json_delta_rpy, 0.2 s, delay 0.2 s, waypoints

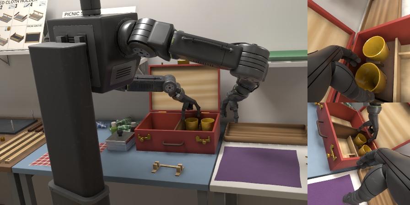R 459 -287 982, 0 0 -100, 47 88 0, 66, tips 13 0 104, 20 79 105, 5 78 106, -8 34 55, -18 33 50. L 578 -22 909, 0 0 -100, -89 45 0, 66, tips 12 0 104, 20 -78 105, 5 -79 105, -8 -33 56, -18 -32 50. Base. Camera -725 -876 1468, 74 61 -29, 61 -78 -8

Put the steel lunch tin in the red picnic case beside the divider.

{"right": {"rotation": {"roll": -0.2, "pitch": 0.1, "yaw": -0.8}, "thumb": {"thumb_x": -0.1, "thumb_y": 0.0, "thumb_z": 0.0}, "index": {"index_x": 0.0, "index_y": 0.6, "index_z": 0.0}, "middle": {"middle_x": 0.0, "middle_y": 0.5, "middle_z": 0.0}, "ring": {"ring_x": -0.1, "ring_y": 0.1, "ring_z": -0.9}, "little": {"little_x": 0.2, "little_y": -0.1, "little_z": 0.1}}, "left": {"position": {"x": -3.4, "y": 3.1, "z": 29.7}, "grip": 0.68, "thumb": {"thumb_x": 0.0, "thumb_y": -6.3, "thumb_z": 0.0}, "index": {"index_x": 0.0, "index_y": 6.0, "index_z": 0.0}, "middle": {"middle_x": 0.0, "middle_y": 5.3, "middle_z": 0.0}, "ring": {"ring_x": -0.1, "ring_y": -0.4, "ring_z": -0.3}, "little": {"little_x": 0.2, "little_y": 0.1, "little_z": -0.1}}, "base": {"forward": 0.0, "left": -0.3, "turn_left": 0.0}}
